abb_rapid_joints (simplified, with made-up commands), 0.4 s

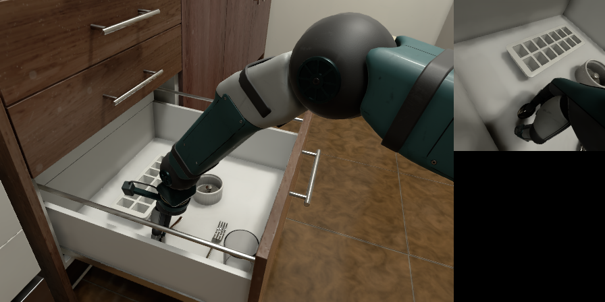R joints 11 75 69 21 53, 686 -88 26, -4 50 -87, 49 -75 -45, 17, tips 15 25 125, 15 70 124, 6 43 74. Torso joints 164. Camera 337 252 625, 39 -72 -58, -86 -51 6
MoveAbsJ [11.3,75.0,68.7,20.8,53.1], v10, fine, tool0;
g_MoveTo 16.8;
Set_thumb [15.3,24.8,124.6];
Set_index [15.1,69.9,124.4];
Set_middle [6.3,43.4,74.1];
Set_torso [164.5];

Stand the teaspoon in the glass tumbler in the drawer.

MoveAbsJ [12.9,73.4,75.5,8.7,43.3], v150, fine, tool0;
g_MoveTo 21.6;
Set_index [14.1,79.4,126.5];
Set_middle [5.4,43.3,74.2];
